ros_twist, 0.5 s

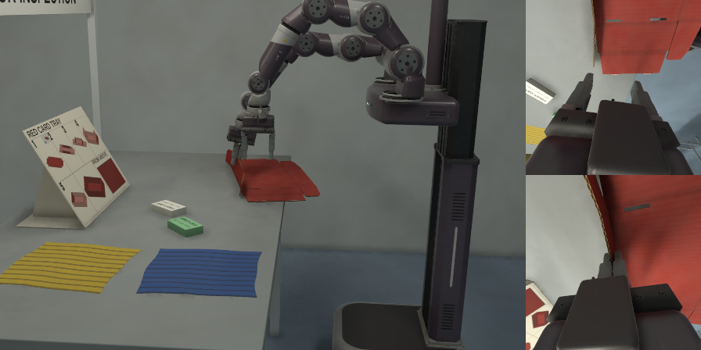R 601 -54 46, 21 6 -98, -94 -25 -22, 7. L 488 225 140, 0 0 -100, -100 -6 0, 70. Base. Camera 266 2083 580, 11 -96 -26, -99 -11 1

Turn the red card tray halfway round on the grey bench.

right_twist: {linear: {x: -0.015, y: -0.011, z: -0.005}, angular: {x: 0.00, y: -0.01, z: -0.37}}
right_gripper: {position: 0.004}
left_twist: {linear: {x: 0.000, y: 0.000, z: 0.000}, angular: {x: 0.00, y: 0.00, z: 0.00}}
left_gripper: {position: 0.070}
cmd_vel: {linear: {x: 0.000, y: 0.000}, angular: {z: 0.000}}
